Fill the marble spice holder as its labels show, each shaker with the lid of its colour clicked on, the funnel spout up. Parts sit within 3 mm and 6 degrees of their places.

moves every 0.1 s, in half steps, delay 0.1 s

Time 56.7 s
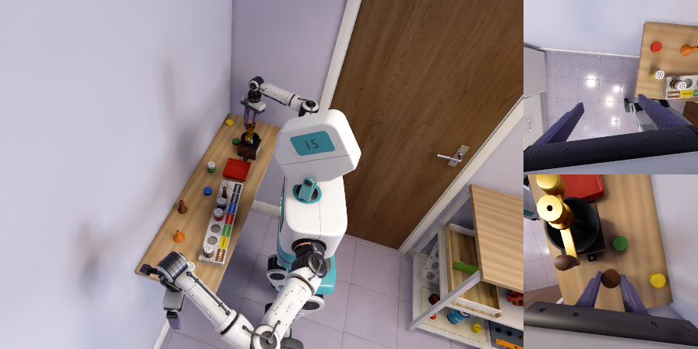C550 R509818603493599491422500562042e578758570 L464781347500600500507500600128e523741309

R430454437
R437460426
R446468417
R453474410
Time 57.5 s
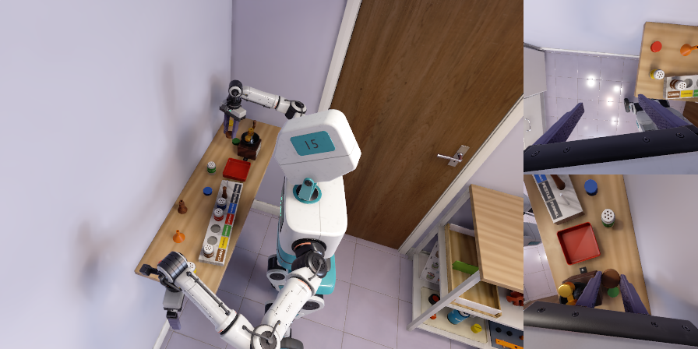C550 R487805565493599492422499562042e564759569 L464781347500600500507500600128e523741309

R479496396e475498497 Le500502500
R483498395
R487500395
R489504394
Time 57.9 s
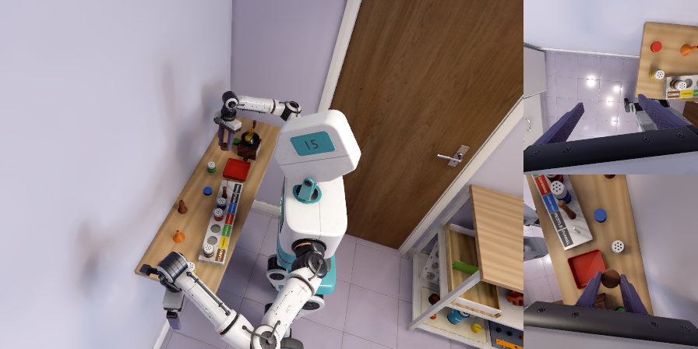C550 R483804541493599491422500562042e557760568 L464781347500600500507500600128e523741309

R491504394
R491506394498500500500
R493506396
R495506396
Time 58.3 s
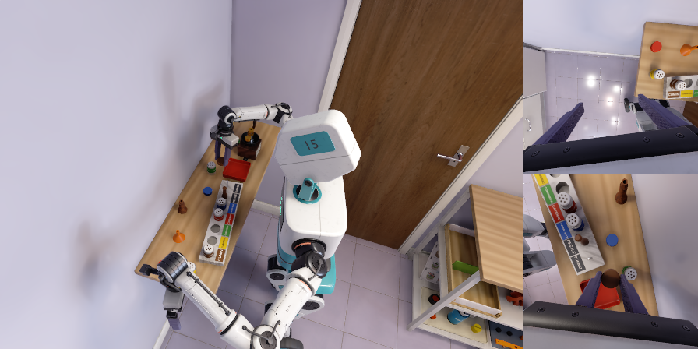C550 R481806518492599491422500562042e545761565 L464781347500600500507500600128e522741309

R495506394e438498475
R493508394
R493506396
R495508396
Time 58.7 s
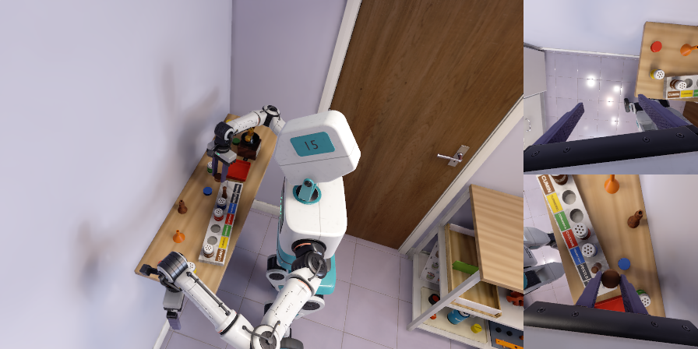C550 R480807494493599491422500562042e530761557 L464781347500600500507500600128e522741309

R495508396
R493506394
R493506394
R493508396
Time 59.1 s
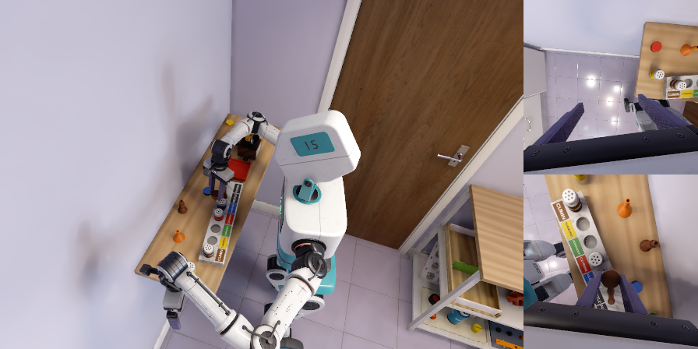C550 R479809471493599491422500562042e514761543 L464781347500600500507500600128e522741309

R495506396
R493506394
R493508394
R495506396
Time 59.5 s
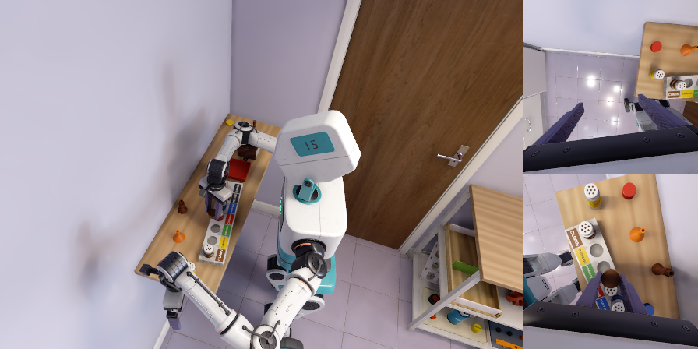C550 R478810447493599491422500562042e502761523 L464781347500600500507500600128e522741309

R495506396
R494508398
R494510412
R496514428
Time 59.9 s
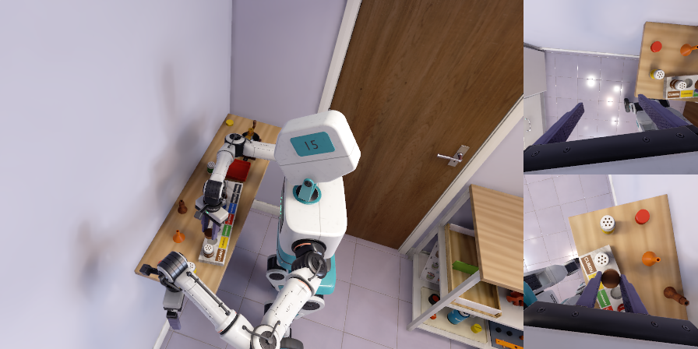C550 R476812425493599492422500563042e496760503 L464781347500600500507500600128e522741309

R497518452
R499520476
R499512492
hold
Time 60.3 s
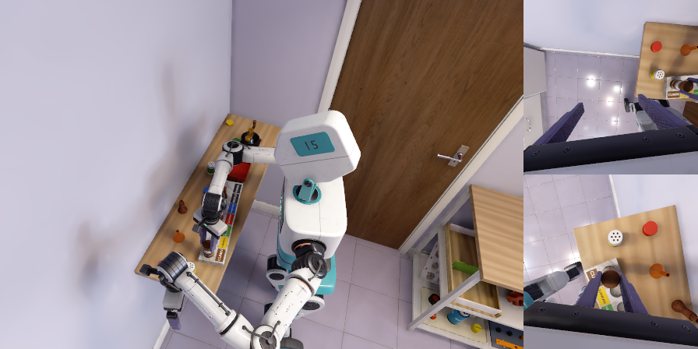C550 R476816418492599491422500562042e495762497 L464781347500600500507500600128e522741309

R500500500
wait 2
R502504500
R502508500
R502512500
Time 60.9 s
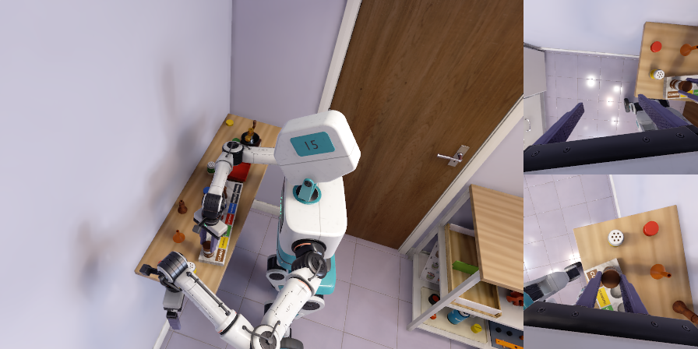C550 R476817418492599491422500562042e495762497 L464781347500600500507500600128e522741309

R500514500
R500514502
R500514502500500500517
R500510500
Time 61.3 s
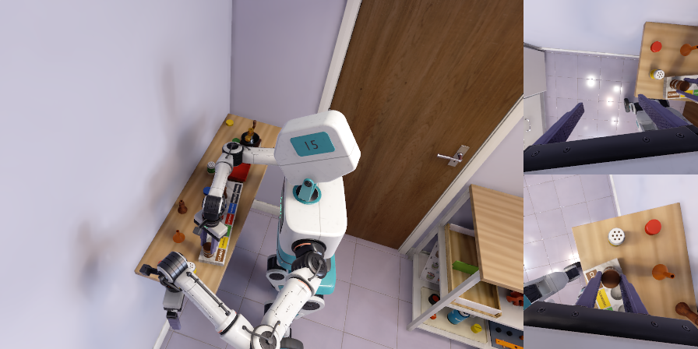C550 R476820418492599491422500562042e495764498 L464781347500600500507500600128e522741309

R500506498
hold
hold
R500500500
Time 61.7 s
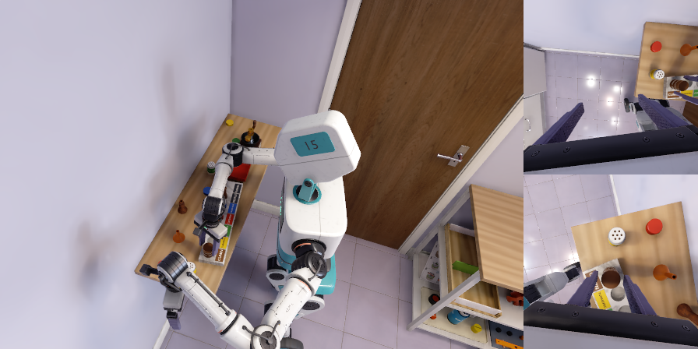C550 R476821418492599491422500562059e495764497 L464781347500600500507500600128e522741309

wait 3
R500486500
R500472500
R493472493
R488480486500500500461
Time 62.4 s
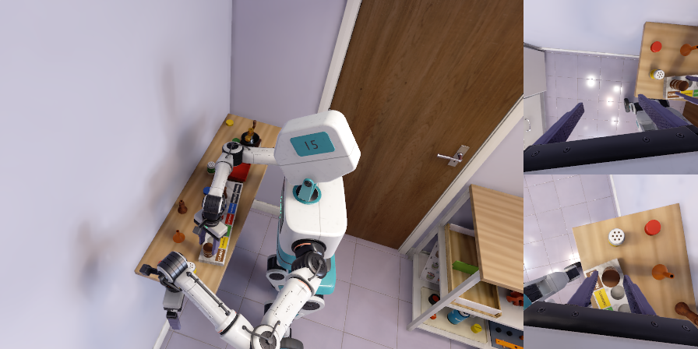C550 R476817418492599491422500562059e495762497 L464781347500600500507500600128e522741309

R490488489
R497494496
hold
R500502500
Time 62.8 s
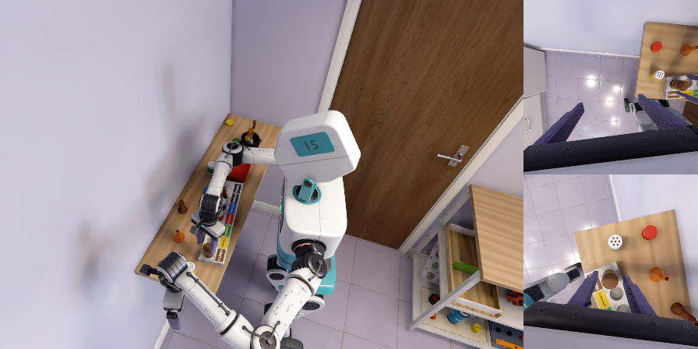C550 R475814416492599491422500562055e495761495 L464781347500600500507500600128e522741309

R500508500
R500510500
R500512500
R500514500
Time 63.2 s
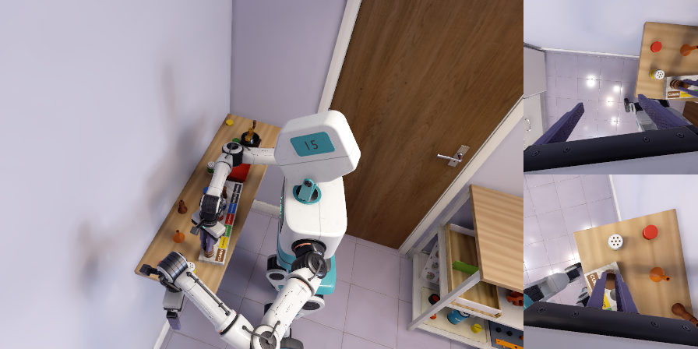C550 R475816416492599491422500562020e495762495 L464781347500600500507500600128e522741309

R500516500
R500522500
R500532500
R500540502
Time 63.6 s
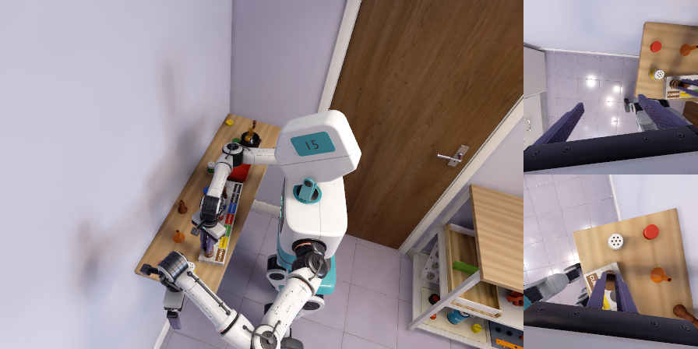C550 R475817416492599490422500562020e495762495 L464781347500600500507500600128e522741309

R498546502
R498550500
R498552500
hold
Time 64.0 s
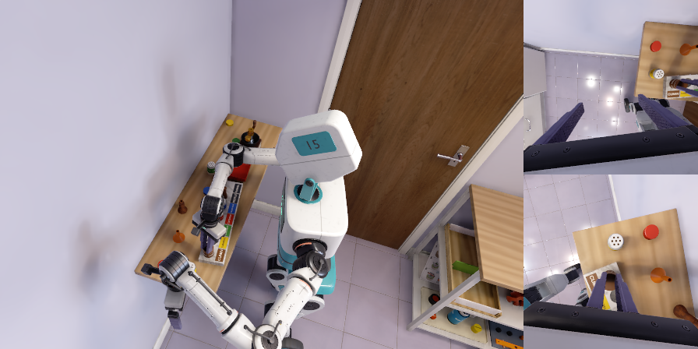C550 R475817416491599490422499562020e495762495 L465781347500600500507500600128e523741309

hold
R498518502
R498490500
R490484489496500503500
R482484476493500505500
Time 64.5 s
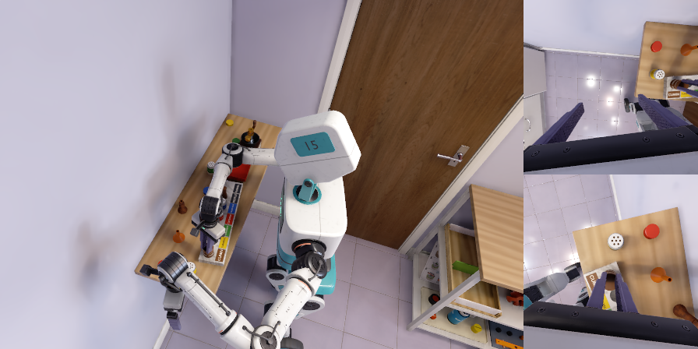C550 R474816415493599491422500562020e495761494 L464781347500600500507500600128e522742309

R468490460487500510500
R454494446484500514500
R451498440482500515500
R453500442484500512538
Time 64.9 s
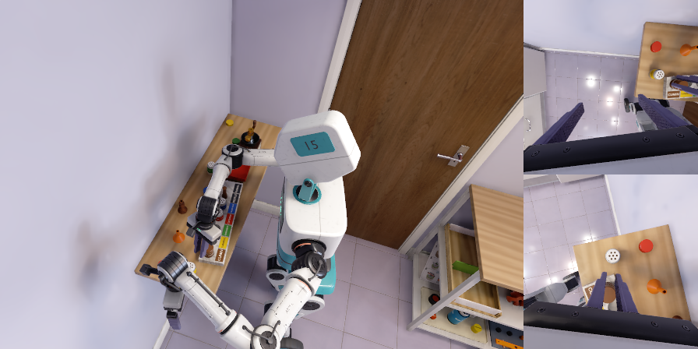C550 R466814406485597481422500562020e495762490 L464781347500600500507500600128e522741309

R466506458487500510500
R480512477493500507500
R493510491
R497504496498500502500
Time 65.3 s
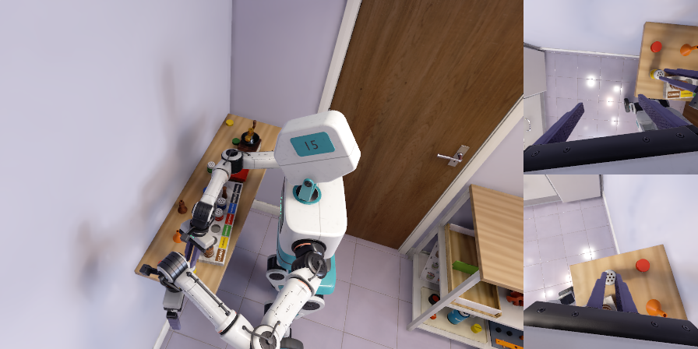C550 R460816398479594474422500562023e495763487 L464781347500600500507500600128e522741309

R500500500
hold
hold
hold
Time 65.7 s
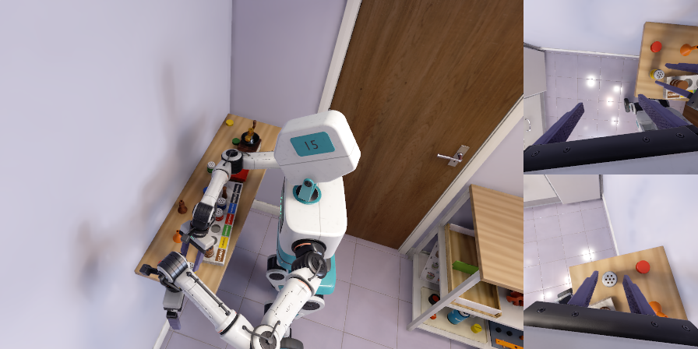C550 R460816398478594473422500562058e495763487 L464781347500600500507500600128e522741309

R500510500
R500520500
R500532500
R500540500
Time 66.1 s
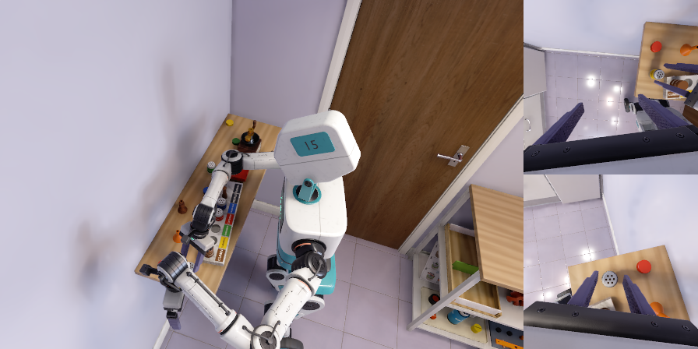C550 R460820398479594473422500562058e495766487 L464781347500600500507500600128e522741309

R500540500
R502532500
R500524500
R500518500500500500475
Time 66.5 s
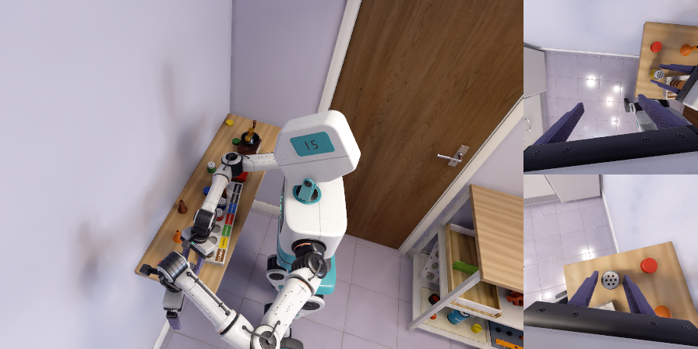C550 R460827398478594473422500562058e496769488 L464781347500600500507500600128e522741309

R500512500
R500506500
hold
hold
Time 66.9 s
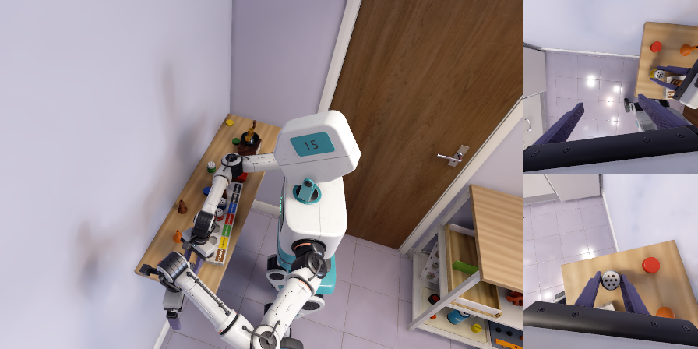C550 R460829398478594473422500562041e496770488 L464781347500600500507500600128e522741309

hold
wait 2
R500488500
R500470502
R503446506
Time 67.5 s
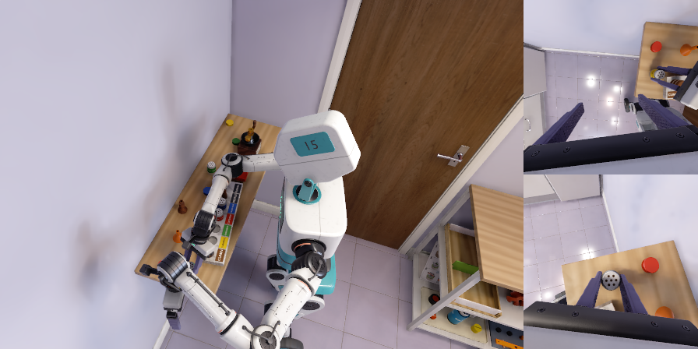C550 R460826398478594473422500562041e496769488 L464781347500600500507500600128e522741309

R506430511
R516420528
R525418547
R533432564
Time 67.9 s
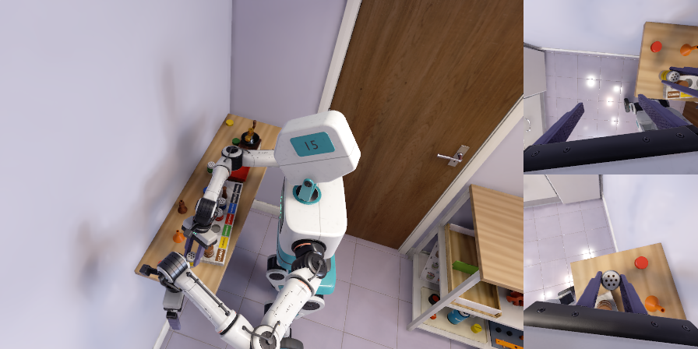C550 R463809404478594473422499562041e495760494 L464781347500600500507500600128e522741309

R539452577500500498500
R545472587
R547494590
R542528581
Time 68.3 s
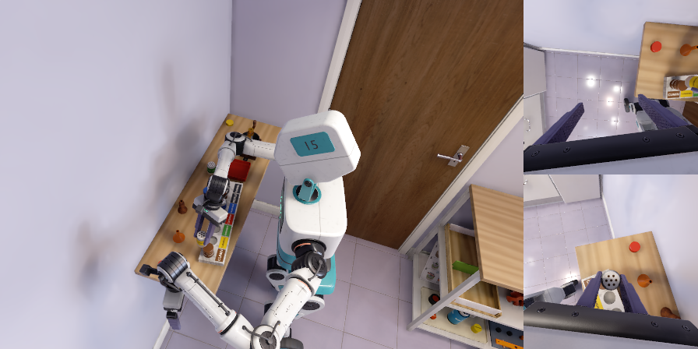C550 R473802422478594473422500562041e498759513 L464781347500600500507500600128e522741309

R533558564
R520570540
R511566519
R505552505
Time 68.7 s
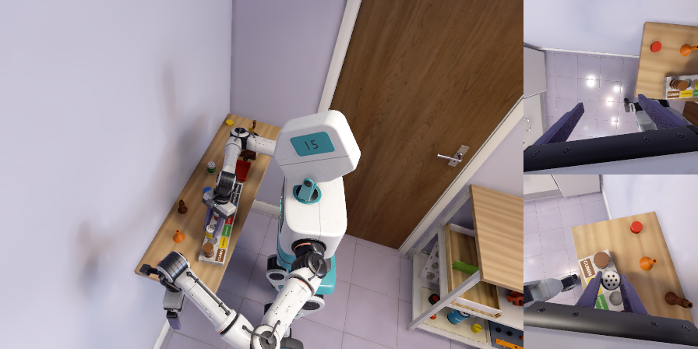C550 R478816432479594473422500562041e502767523 L464781347500600500507500600128e522741309

R502534502
R500518500
hold
hold
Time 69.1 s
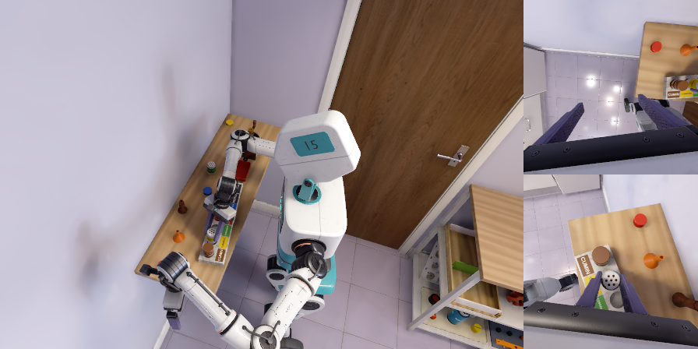C550 R478820432479594473422500562041e503769524 L464781347500600500507500600128e522741309

hold
R500502500
R502508500
R502514500
R500518502
R500520502
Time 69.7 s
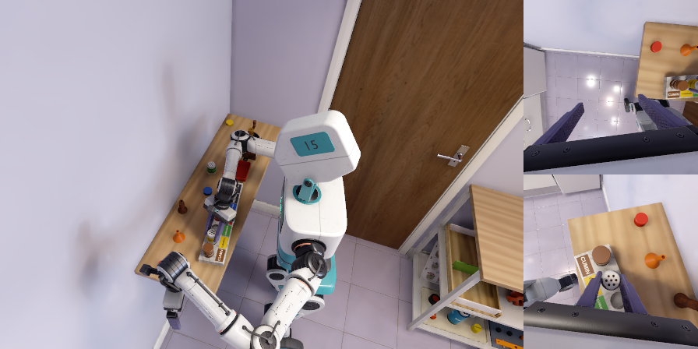C550 R478823432479594473422500562041e503771524 L464781347500600500507500600128e522741309

R500518500
R500514500
R500512500500500500517
hold
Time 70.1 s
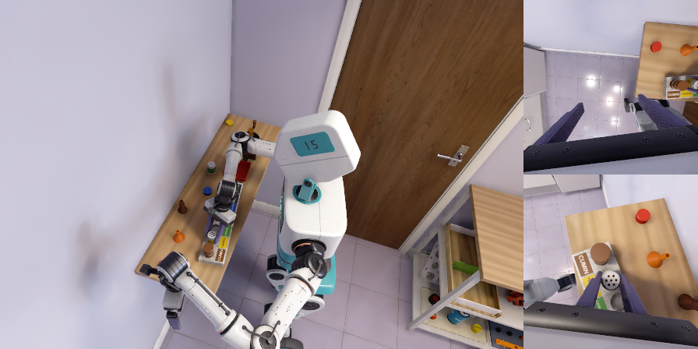C550 R478826432479594473422500562041e503773524 L464781347500600500507500600128e522741309

R500504500
hold
hold
hold
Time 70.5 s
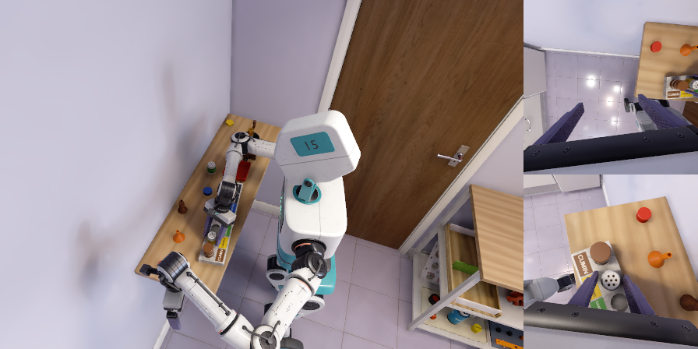C550 R478827432479594473422500562058e503773524 L464781347500600500507500600128e522741309

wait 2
R500488500
R500474500
R496456501
R488444502
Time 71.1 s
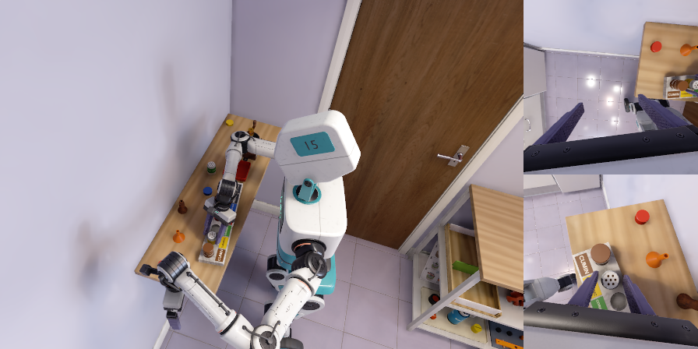C550 R478822432479594473422500562058e503770524 L464781347500600500507500600128e522741309

R460448506504500497500
R431460510505500495476
R415476512505500495500
R409488515505500495500
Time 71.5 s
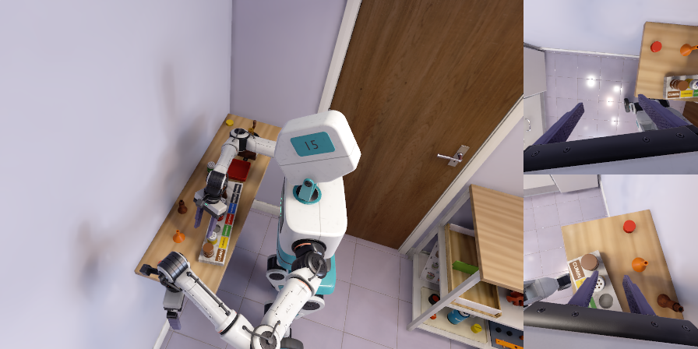C550 R464813434482595476422501562056e500764520 L464781347500600500507500600128e522741309

R407494515508500497500
R409498513506500497500
R425512511506500497500
R445524510
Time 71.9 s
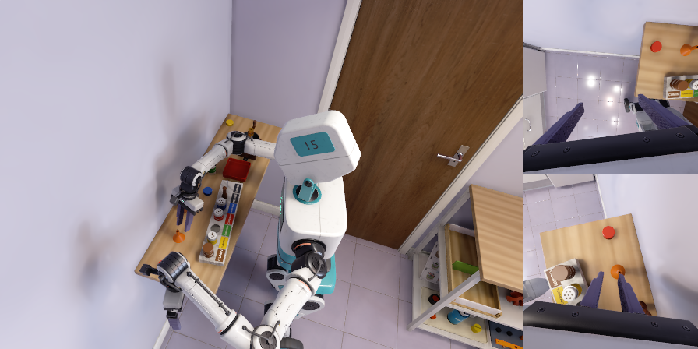C550 R446813437486597481422501562034e497762511 L464781347500600500507500600128e522741309

R471528506
R490526501
R500516500
hold
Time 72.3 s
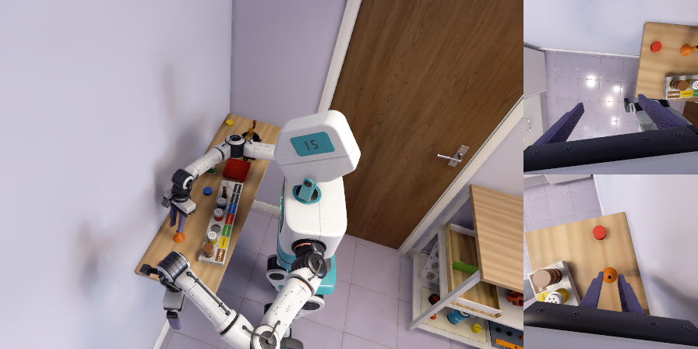C550 R442818438485597481422500562034e497764510 L464781347500600500507500600128e522741309

hold
hold
R500512500
R500524500
R500534500
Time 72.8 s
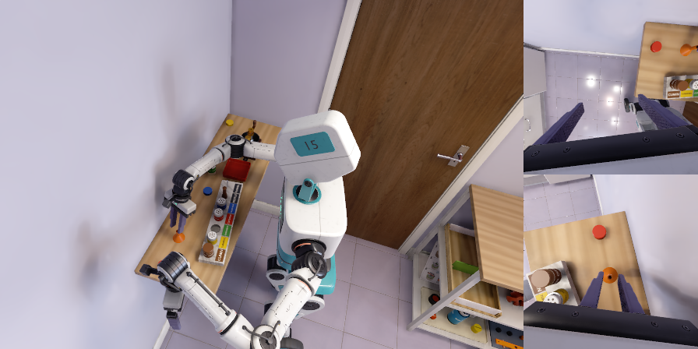C550 R442820438485597481422500562034e497765510 L464781347500600500507500600128e522741309

R500538500
R502534500
R500524500500500500475
R500514500
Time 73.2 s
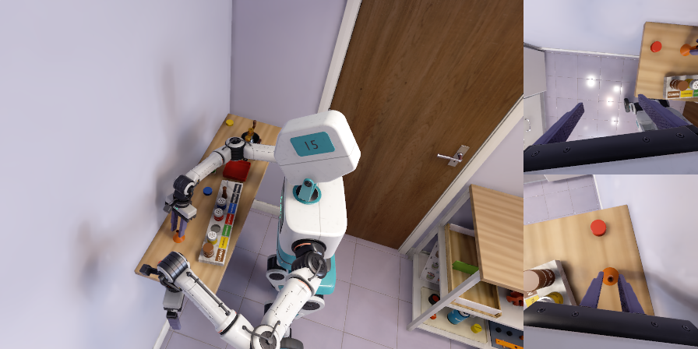C550 R442827438485597481422500562034e498769510 L464781347500600500507500600128e522741309

R500506500
hold
hold
hold
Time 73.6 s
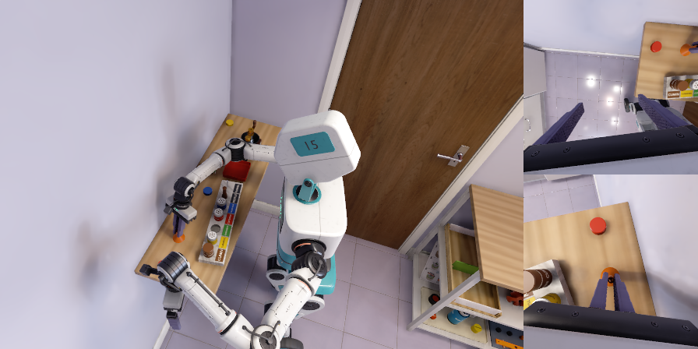C550 R442828438485597481422500562013e498769510 L464781347500600500507500600128e522741309

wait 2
R503488504
R505474509
R516464524
R530460542
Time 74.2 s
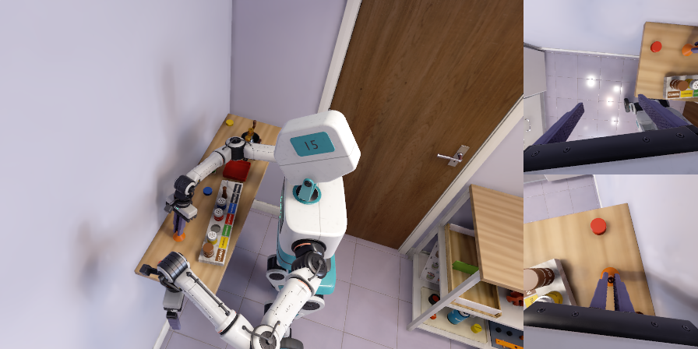C550 R443825440485597481422500562013e498767514 L464781347500600500507500600128e522741309

R543458559
R548460570
R553464575502500498500
R555466577
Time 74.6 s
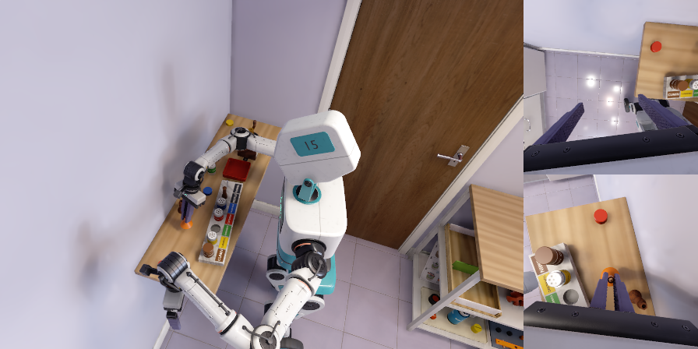C550 R452816453484597481422499562013e505764530 L464781347500600500507500600128e522741309

R553466577
R554466579
R556466579
R555468577
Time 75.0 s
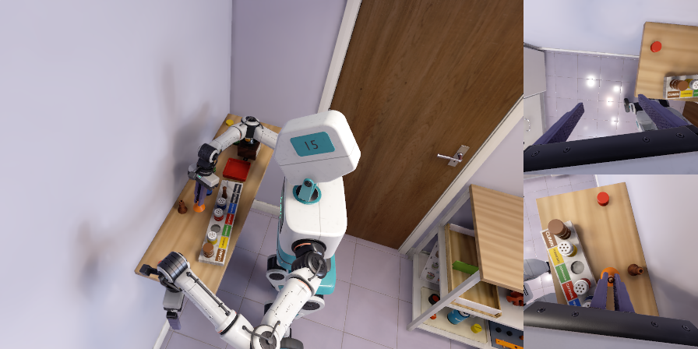C550 R464808471484597481422499563013e517762546 L464781347500600500507500600128e522741309

R553468577
R553466577
R556468579
R556474579
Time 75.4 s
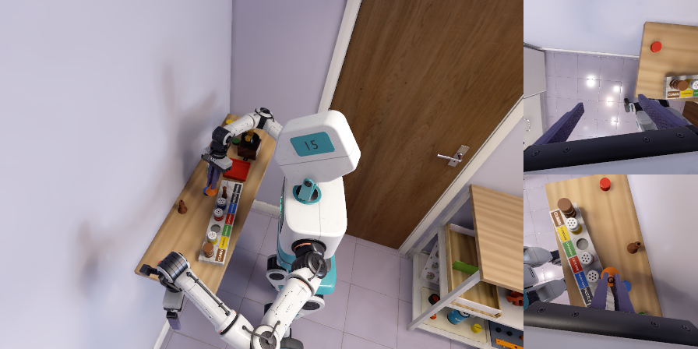C550 R477800488484597481422499563013e532760558 L464781347500600500507500600128e522741309

R553490577
R549510572
R536532551e572500526
R520548527
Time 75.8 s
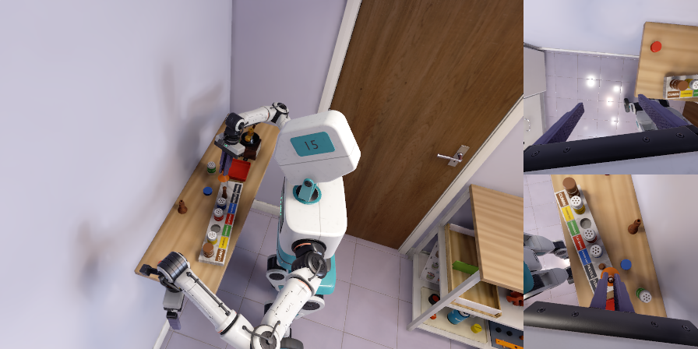C550 R488800504485597481422500562013e550760567 L464781347500600500507500600128e522741309

R508544511
R501532504
R500516500
hold
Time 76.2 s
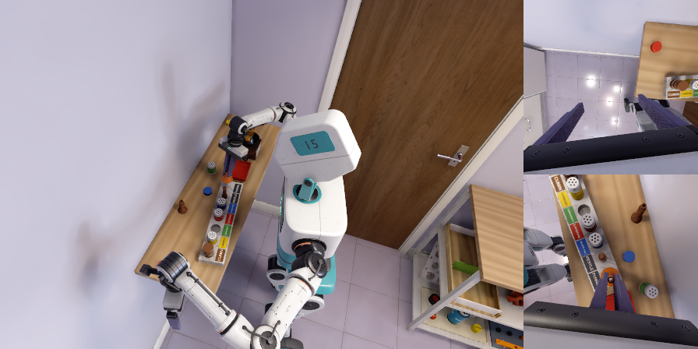C550 R489808506485597481422500562013e554761567 L464781347500600500507500600128e523741309

hold
hold
R500510502
R500522502
